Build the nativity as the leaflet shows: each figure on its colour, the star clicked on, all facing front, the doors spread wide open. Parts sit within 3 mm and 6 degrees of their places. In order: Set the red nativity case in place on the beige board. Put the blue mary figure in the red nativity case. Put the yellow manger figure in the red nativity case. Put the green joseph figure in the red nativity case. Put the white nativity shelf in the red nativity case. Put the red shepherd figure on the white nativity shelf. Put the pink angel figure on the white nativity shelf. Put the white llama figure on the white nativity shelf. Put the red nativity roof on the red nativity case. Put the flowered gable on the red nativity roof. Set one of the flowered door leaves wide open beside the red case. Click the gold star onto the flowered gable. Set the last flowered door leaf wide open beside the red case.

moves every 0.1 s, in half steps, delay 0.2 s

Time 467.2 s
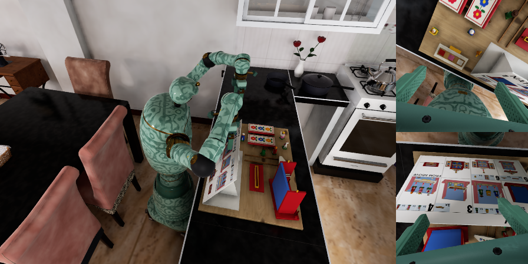C543 R533685437500600501493499600110e503660378 L558683522499600500507500400110e518648578

hold
R490504495504506507500
R475510488512518519500
R461518479520530533500
R452522471524538543500 L499498499
R447524470522544548500
R447522470521546549493
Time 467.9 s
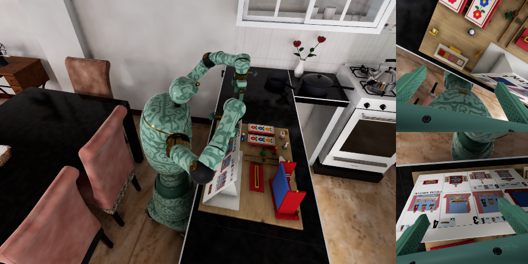C543 R526688433480597515514487598110e501669372 L559683522499600500507500400110e518648578

R450520470518548552500
R454520469515548552488
R460520469512546551500
R462520467508546553484
R464518468505546553500
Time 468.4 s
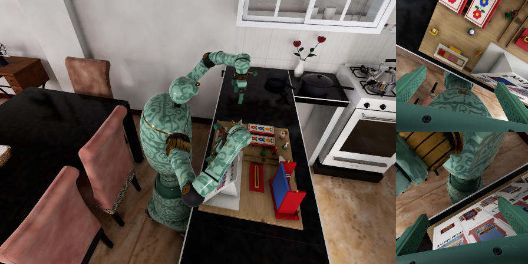C543 R514694425453576545560490580104e491689362 L558683522499600500507500400110e518648578

R466518469502546552496
R470518468501546554500
R472518466499546555496
R474518466498544554500
R476518465495542554496e437562509
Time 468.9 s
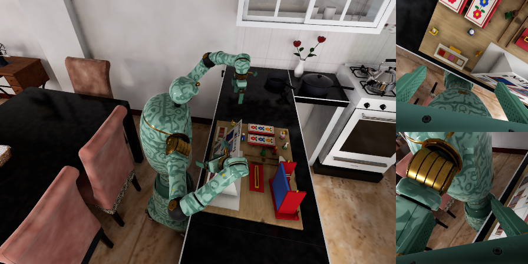C543 R506699416447548569584525548086e475709359 L558683522499600500507500400110e518648578

R480518464494542555500e441556513
R483518464494542555496e434536515
R483520464492542556500e426508514
R483522464489540556496e422482513
R486522464489540556500e425464513
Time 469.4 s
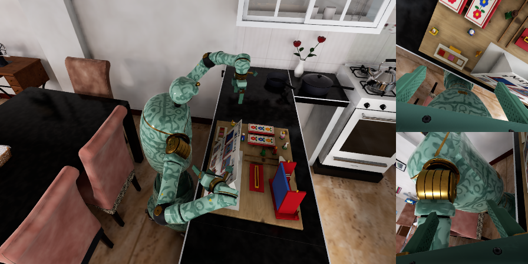C543 R500704406459527587572568513078e457720362 L558683522499600500507500400110e518648578

R489522461488540555496e430450513 Le499500501
R490522460488540555500e440444515
R490524460487538556497e447446516
R490526460487538556500e460460515
R492526459485540557496
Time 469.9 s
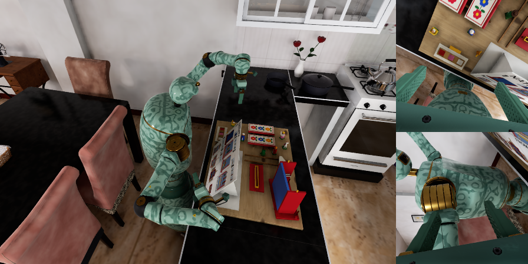C543 R498710396482520596528595486067e440708366 L558683522499600500507500400110e518648578

R493526457485540557500
R495528456484538556496
R495530456484538556500
R496530455482540555496e483486511
R495530453482542555500
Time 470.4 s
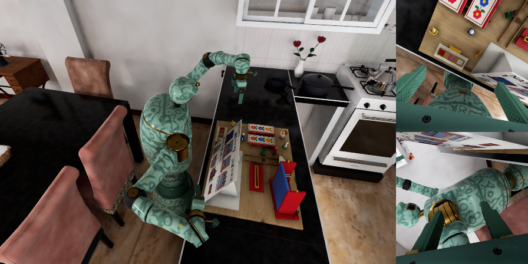C543 R496718384504528596469591474059e433701370 L558683522499600500507500400110e518648578

R496530452481540553496
R496532449481540553500
R496534449478542553497e496486504
R496534449478542553500e496490504
R498532448477542552496e500490500
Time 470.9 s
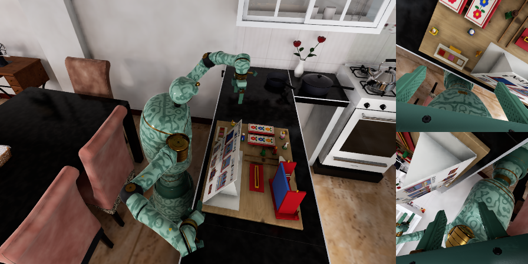C543 R495727371519550585421559483048e430696372 L558683522499600500507500400110e518648578

R498532445474544551500
R498534445473544550496
R499534443471544548500
R499532441469544546497
R499532438467544544500
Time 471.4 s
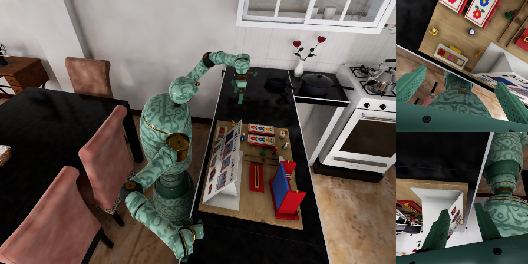C543 R495736356519576562402516511040e432693371 L558683522499600500507500400110e518648578

R498532436466544543500e519496491
R502534435462544541500
R504532434457542539500
R504532431455542537500
R504530431455540534500
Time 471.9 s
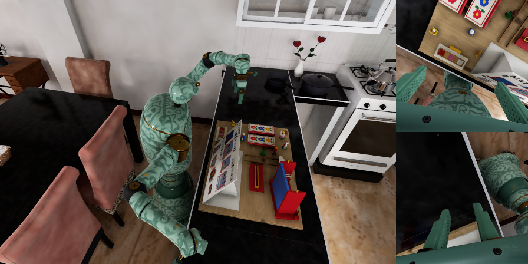C543 R495745339504595530414488550037e437690369 L558683522499600500507500400110e518648578

R505526438458534528500
R506520451465526521500e530504486
R503512470478516512500
R500504489
hold
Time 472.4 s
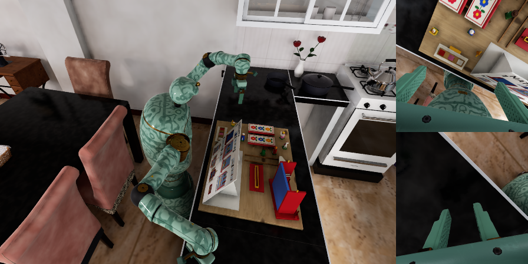C543 R496751325486599500435491575037e445690365 L559683522499600500507500400110e518648578

R501500501499500501500
hold
hold
R499498501
hold
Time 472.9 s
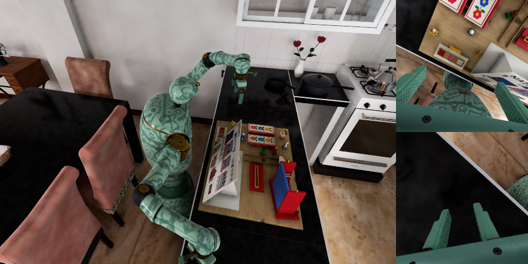C543 R497751325485599499435491576037e445690365 L558683522499600500507500400110e518648578

hold
R497498503
hold
R497498500
hold
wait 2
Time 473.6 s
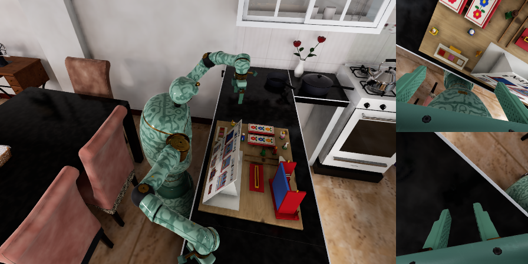C543 R496751325485599499435491576037e444690365 L558683522499600500507500400110e518648578

R499494501e500488500 L497494500
R499486501e501468501 L496484501e493484498
R497476500e503454500 L496474501e490474495
R497468500e501448499 L497466500e489466494
R500460500e501440499 L497460500e488458492
R500452500e501436499 L497452500e486454491
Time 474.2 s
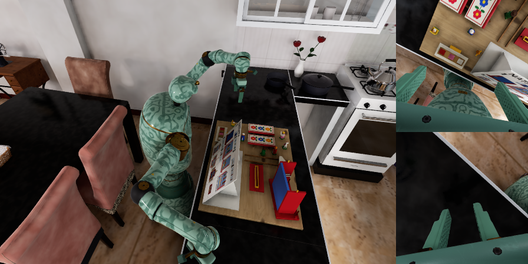C543 R496747325485599499435491576037e445681365 L558679522499600500507500400110e516643577

R500446500e500434500 L499446501e483450488
R499448501501500499500e500438500 L500448500e486450488
R499452501e499442499 L500452500500500497500e489454491
R500456500e499448499 L500456500e490456493
R500460500e500452497 L499460501e492458494
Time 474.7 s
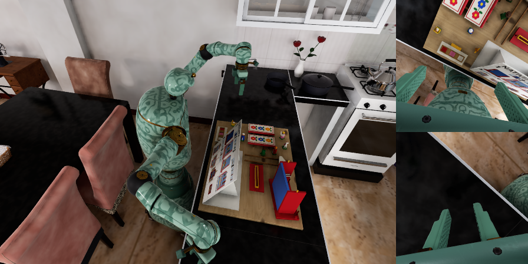C543 R496734325485599499435491576037e445665365 L558666522499600500507500400110e512630574

R500460500e500452497 L500460500e493458493
R500456500e499448499 L500456500e492456491
R500452500e500446500 L499452501e492456491
R499456501e500450500 L499456501e493458493
R499460501e499454499 L501460501e495460494
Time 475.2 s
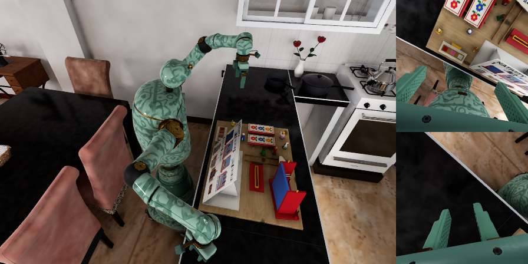C543 R496723325485599499435491576037e446651364 L558654522500600501507500400110e510619572

R500462500e500454497 L500462500e495460494
R500460500e501454499 L500462500e495458494
R500458500e500452500 L499458501e492456491
R500458500e500452500 L497456500e490454493
R499456501e501452499 L494452500e490452495
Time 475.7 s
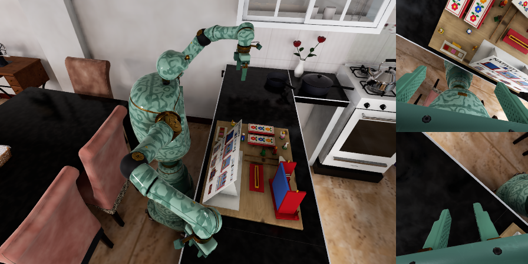C543 R496712325485599499435491576037e446639364 L558644522500600500507500400110e508608570

R499456501e501448499 L493450501e490452498
R500452500e503446500 L493446501e489450500
R500454500e503446500 L493448501500500497500e490452501
R500454500e503448500 L493448501e490452498
R499456501e503448500 L494448500e492452500
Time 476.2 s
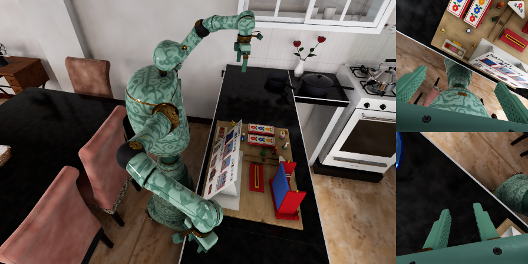C543 R496700325485599499435491576037e446625364 L556631522501600500508500400110e505595570

R500452500e504444502 L493444498e490450498
R500452500e506442503 L494446500501500499500e492450500
R499454501e507442502 L496450501e493452501
R499460501e507446502 L496456501e497456503
R501466501e508450500 L496464501e498460507
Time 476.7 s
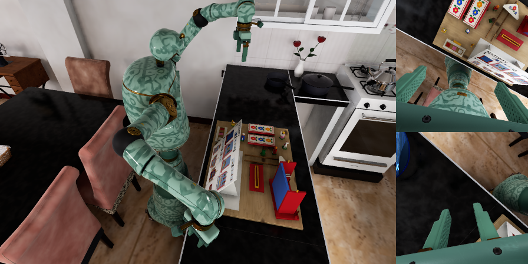C543 R496688325485599499435491576037e448610364 L555617521503600501508501400110e503582569

R501476501e508460500 L497472500499500499500e498470507
R499484501e508472503 L497484500e498482504
Re507484505 L499492501
R500496500
L500498500
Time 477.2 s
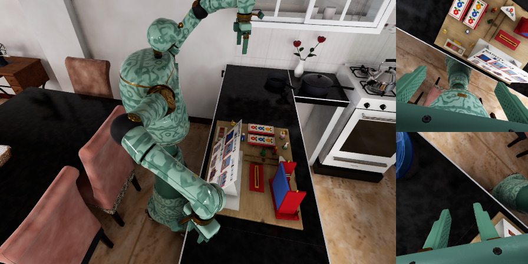C543 R496682325485599499435491576037e450601365 L554610521503600500508500400110e503575571

hold
hold
B500500501
B500500507
B500500517
B500500529
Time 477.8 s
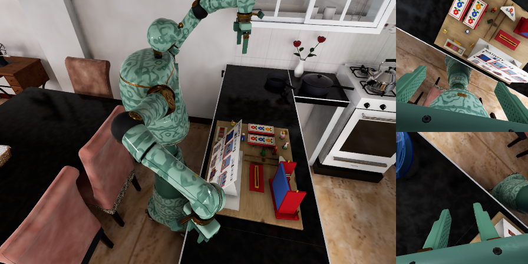C543 R497682325485599499435491575037e451601365 L554610522503600500508500400110e502575571

B500500541
B500500551
B500500560
B500500568
B500500574
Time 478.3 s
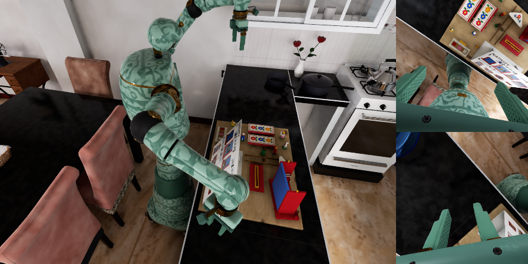C543 R520682333486599497425491566037e472601367 L550610536503600501522500402110e490575578

B500500578
B500500580
B500500581
B500500579
B500500575
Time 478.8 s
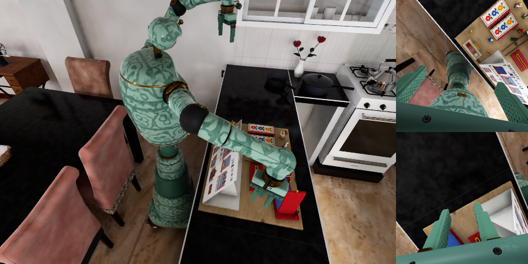C543 R562682359487599493410491542037e507601378 L535610562503600502548500412110e465575586

B500500570
B500500563
B500500555
B500500545
B500500534
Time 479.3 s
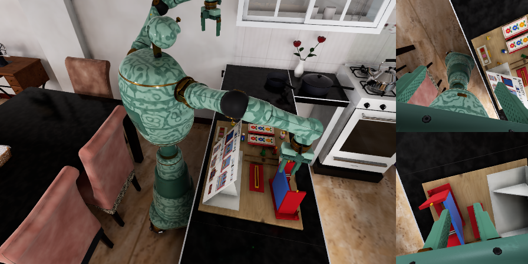C543 R593682392489599490402491518037e534601396 L515610582502600502569500427110e442575587

B500500521
B500500510
hold
hold
hold
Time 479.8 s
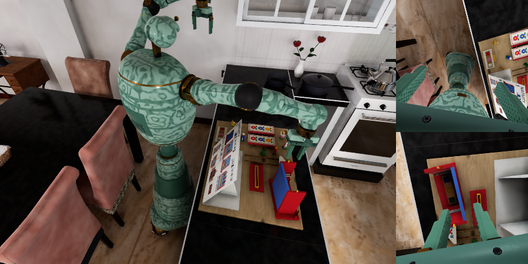C543 R602682406490599489401491509037e541601402 L507610588502600502575500434110e436575587

hold
R500526506506500495500
R501556507512500489500
R501588507513500488500
R500604506512502489500
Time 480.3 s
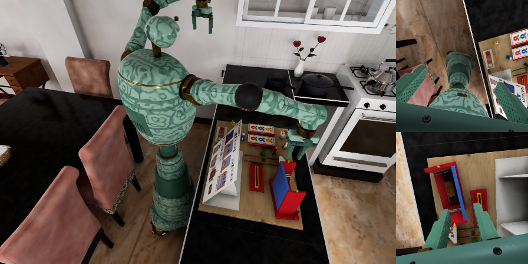C543 R602685406492599492401493509037e540604400 L507610588502600502575500434110e436575587

R500594506509500492500
R500568503506500495500
R499536501
hold
hold
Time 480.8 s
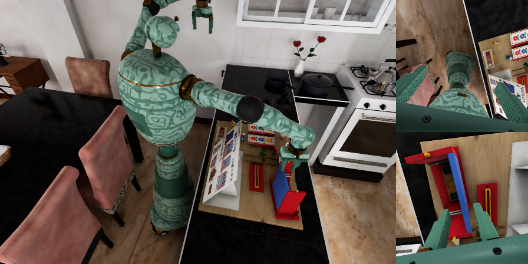C543 R603707408499600500400499509037e543613399 L507610587502600502575500434110e436575587

hold
hold
hold
R501500501
hold
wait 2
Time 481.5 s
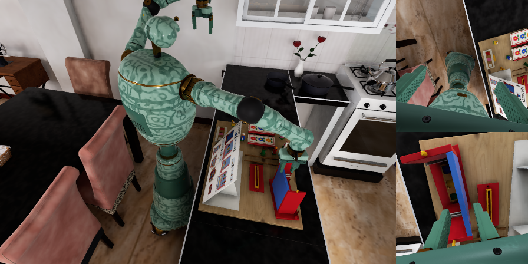C543 R603708408500600500400500509037e543613399 L507610587502600503575500434110e436575587

R499510493501500499500
R498524486
R498540489501500499500
R499550496
R500552500
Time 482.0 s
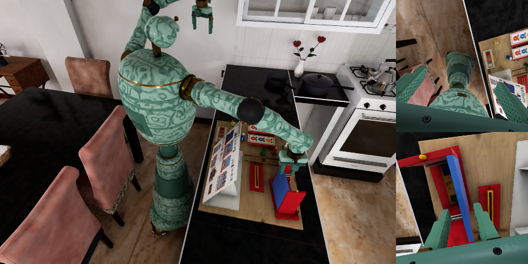C543 R602713406500600501400500509037e544615399 L507609587502600503575500434110e436575587

R499550501
R499540499
R499528499
R500514500
R499506501
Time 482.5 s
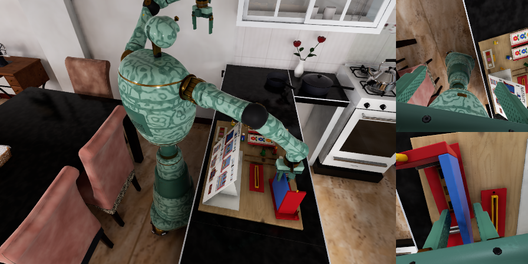C543 R603725406501600501400500509037e549621401 L507610587502600503575500434110e436575587

hold
hold
hold
R499498499500500500463
hold
hold
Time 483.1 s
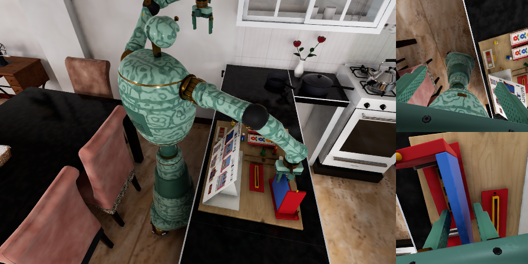C543 R603726406501600501400501509037e549622401 L507610587502600503575500434110e436575587

hold
R501492501e492500494
R501478501
R500464500
R499460499
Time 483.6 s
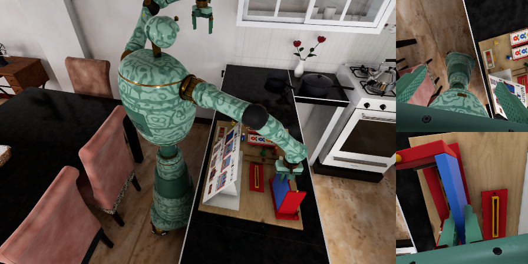C543 R602725406500600501400500509010e548622401 L507610587502600503575500434110e436575587

R499464499
R500476500
hold
hold
hold
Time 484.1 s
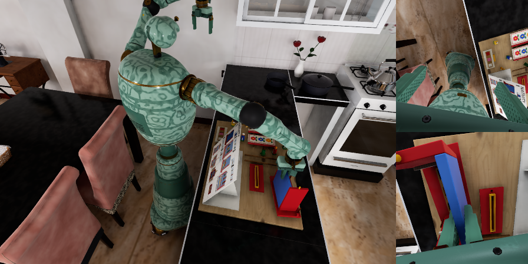C543 R603718406500600501400500509010e546618399 L507609587502600503575500434110e436575587

R490482498501484501500
R481468491504468504500
R474456483505454506500
R468452475505444506500
R467456465506438503500
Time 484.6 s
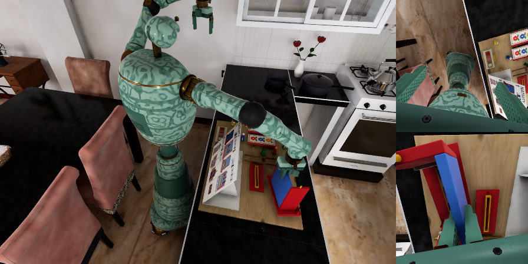C543 R600715405497600503400497493010e543616398 L507610587502600503575500434110e436575587

R469466458506438500500e471486483
R476484451504438499500e477500484
R485500446503438494500
R501512442503436492500
R513516444499434490500
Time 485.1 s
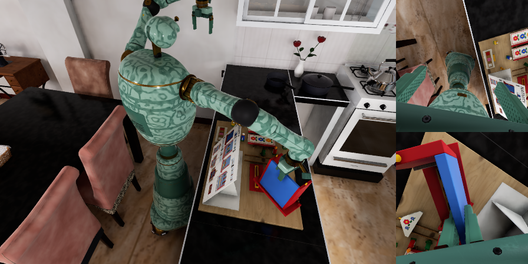C543 R593708394492600505421497439010e537613395 L507609587502600503575500434110e436575587

R523516448496434490500
R529514454496440490500
R524522467497456491500
R516530482497474494500
R506532495497488497500
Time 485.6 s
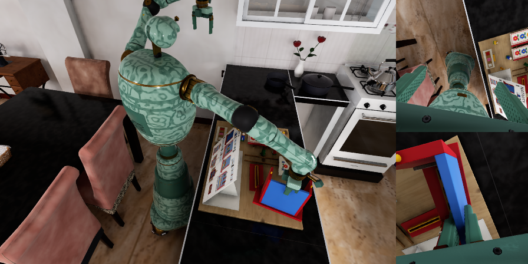C543 R598714381499600501467501406010e540620395 L507610587502600503575500434110e436575587

R500524500
R497512503
R497498503503500500500
R497494503
hold
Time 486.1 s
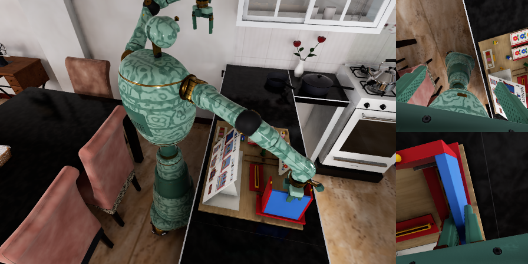C543 R600722379501600499475500403010e543624396 L507610587502600503575500434110e436575587

hold
R499498501
R499502501
R497504500501498501500
R497504500
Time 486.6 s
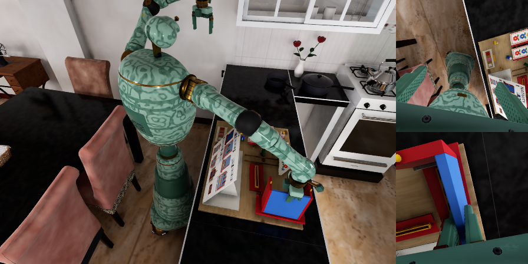C543 R600722379501600500475500403010e543625396 L507610587502600503575500434110e436575587

R499506501
R499506501
R499506501
R496506501501500501500
R499506501
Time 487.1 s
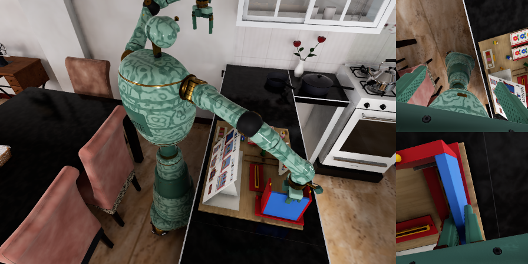C543 R600725379500600500476500403010e544626397 L507609587502600503575500434110e436575587

R500494500500500500500
R500494503
R500496503501500501500
hold
hold
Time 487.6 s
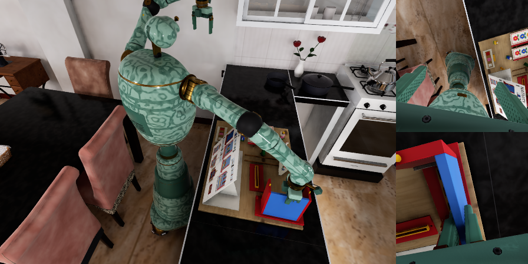C543 R599726379501600501475501403010e544626397 L507610587502600503575500434110e436575587

hold
R500500503500498503516
hold
hold
hold
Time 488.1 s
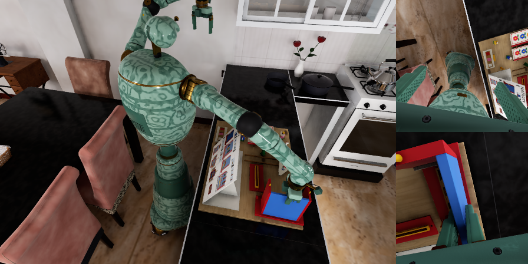C543 R600726379500600501476501403026e545627397 L507609587502600503575500434110e436575587

R497498500
R499486501
R500468500
R500452500
R500444503
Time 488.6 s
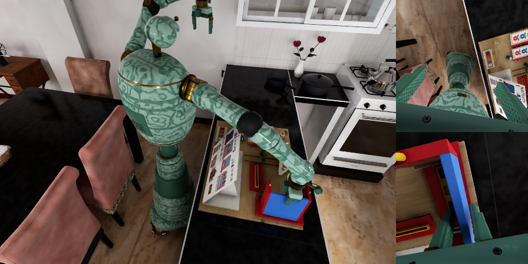C543 R599724379500600501476501403026e544625397 L507610587502600503575500434110e436575587

R509444524508502500500
R518448552518504499500
R529454585531504498500
R537458610540504499500
R542462625544502497500e511520503
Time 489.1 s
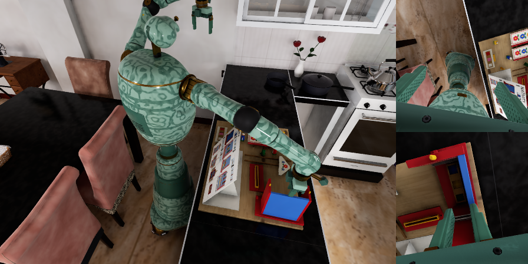C543 R602710386500600509474509404026e540619395 L507609587502600503575500434110e436575587

R541462629544498497503e515526505
R538472629540494499500
R535488629533492500500
R529512626523490501500
R524534620513488502505
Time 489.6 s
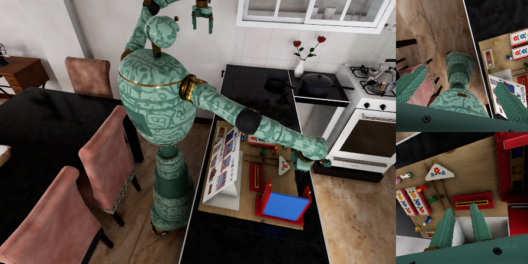C543 R611701415502591541476540412026e544623397 L507609587502600503575500434110e436575587

R513554611503484503500
R503568603496482504500
R492572600487480507500
R484570600478478509503
R474556604474476513500
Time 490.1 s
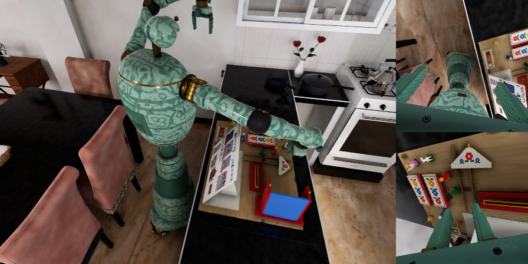C543 R616713448491587548487546412031e559634410 L507610587502600503575500434110e436575587

R466538608471474516500
R463518610467470514500
R462502612466466513504e542518601
R459496609469462507500e539508606
R458498607472456502500
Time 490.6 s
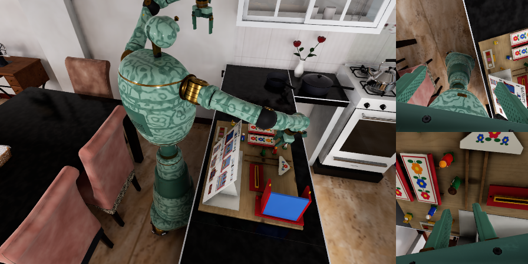C543 R609724477471594519505522403038e571643432 L507610587502600503575500434110e436575587

R451518603476450498500
R447536596483444494504
R440554586492442494500
R436566578497442494500
R431574570504442496500
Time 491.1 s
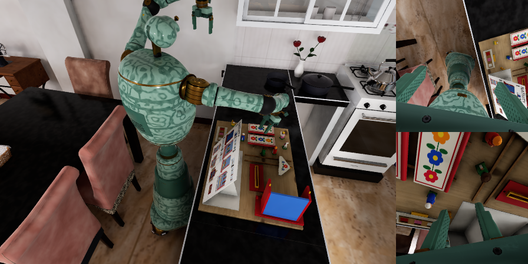C543 R596729504472595485548500412042e575648459 L507610588502600503575500434110e436575587

R428574561509444497500
R436564549507454499500
R448548535506464500500
R471526519504480502500
R490508507
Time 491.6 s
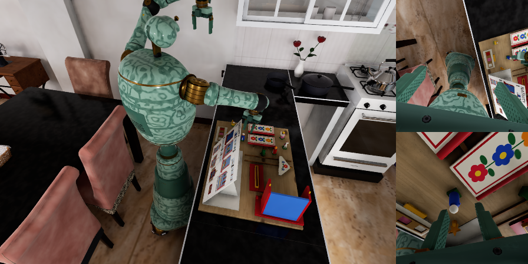C543 R579747520484596477583500444042e571657474 L507610587502600503575500434110e436575587

R499500499501500499500
R499500499
hold
hold
R500504492500502500500
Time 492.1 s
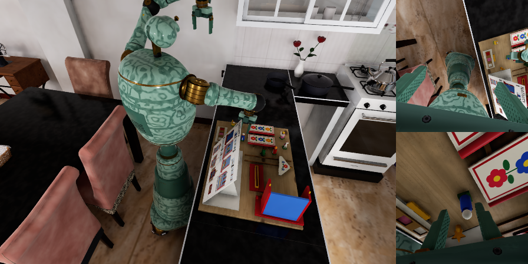C543 R577749522486596477586501449042e571658475 L507610587502600503575500434110e436575587

R499512482501504499500
R497526479
R494538481
R493542487
R493538490
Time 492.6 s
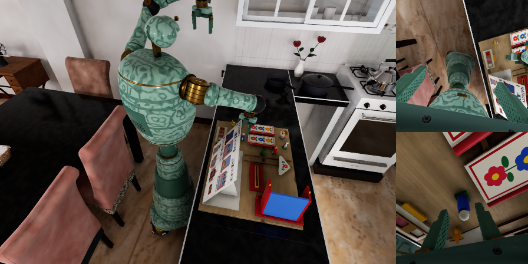C543 R577753519486597478585501448042e570660472 L507609587502600503575500434110e436575587

R496526493
R499514496
hold
hold
R499498501500502500473
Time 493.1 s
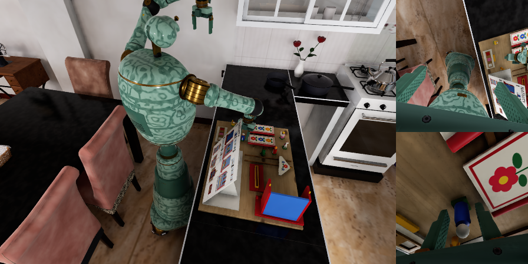C543 R576761517486597478585501448042e569664473 L507610587502600503575500434110e436575587

hold
hold
hold
hold
R500488500
R500474500500500500490
